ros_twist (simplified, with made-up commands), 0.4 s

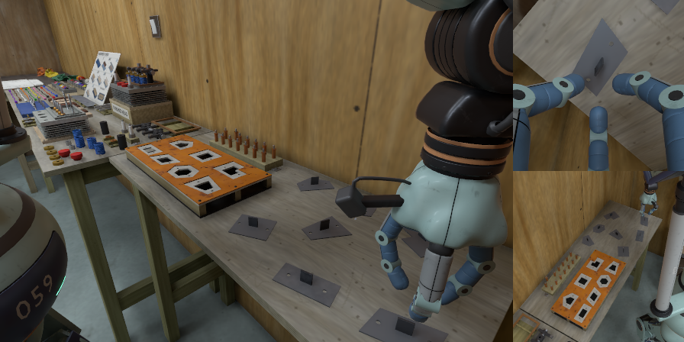R 521 -62 34, 0 0 -100, 52 86 0, 30, tips 0 -23 147, 20 11 147, -20 11 147. Base. Camera 343 -292 289, 2 91 -42, 100 -3 -2

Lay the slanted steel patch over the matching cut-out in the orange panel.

twist: {linear: {x: 0.002, y: -0.001, z: -0.038}, angular: {x: 0.00, y: 0.00, z: 0.00}}
gripper: {position: 0.030}
thumb: {thumb_x: 0.000, thumb_y: 0.000, thumb_z: 0.000}
index: {index_x: 0.000, index_y: 0.000, index_z: 0.000}
middle: {middle_x: 0.000, middle_y: 0.000, middle_z: 0.000}
cmd_vel: {linear: {x: 0.000, y: 0.000}, angular: {z: 0.000}}
